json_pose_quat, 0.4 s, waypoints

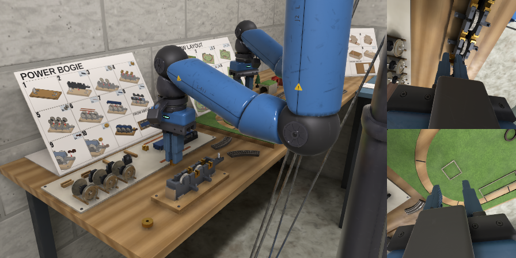R 305 -400 117, 0 0 -100, -64 -77 0, 40. L 342 121 99, 0 0 -100, -98 19 0, 10. Base. Camera 33 772 460, 34 -86 -37, -93 -37 0
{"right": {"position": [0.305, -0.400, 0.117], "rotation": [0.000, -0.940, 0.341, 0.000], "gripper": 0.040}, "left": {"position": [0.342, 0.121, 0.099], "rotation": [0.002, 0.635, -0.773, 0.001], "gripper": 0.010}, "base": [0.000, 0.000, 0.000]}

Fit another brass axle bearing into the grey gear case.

{"left": {"position": [0.312, 0.146, 0.083], "rotation": [0.000, 0.600, -0.800, -0.001], "gripper": 0.006}}
